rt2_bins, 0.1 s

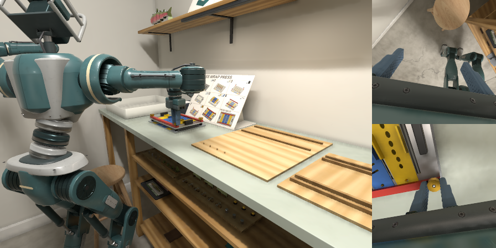R 328 -378 55, 0 0 -100, -59 -81 0, 23. L 365 370 236, 0 0 -100, 0 -100 0, 110. Base. Camera -602 -726 327, 92 29 -28, 29 -96 -3

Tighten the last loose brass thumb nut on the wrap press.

0 128 128 128 128 128 128 222 128 128 128 128 128 128 0 128 128 128
